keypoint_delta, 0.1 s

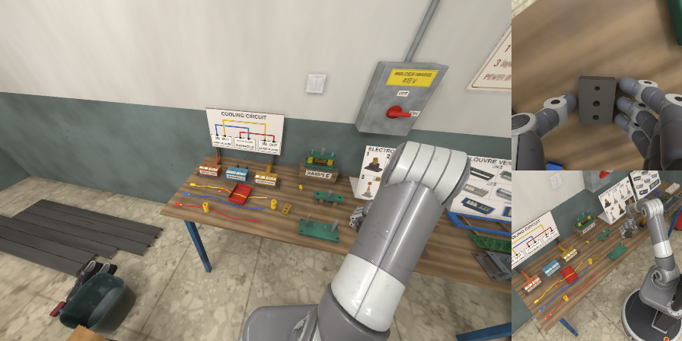R 527 722 464, -1 100 1, -70 -2 71, 58, tips 0 -42 175, 30 40 178, 0 40 178, -30 40 178. Base. Camera 746, 0 63 78, 100 0 0

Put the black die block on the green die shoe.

R500500500496500505504500495t500504500i500496500m500496500r500496500 B500500500
